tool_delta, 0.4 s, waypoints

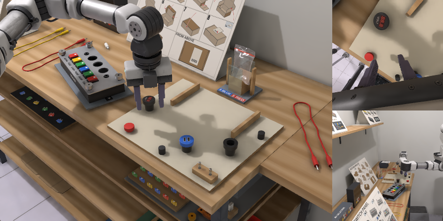R -67 648 900, -1 100 0, 99 1 16, 47. Base. Camera 736, -2 60 80, 100 4 0

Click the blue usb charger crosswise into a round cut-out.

R405565512499500516500
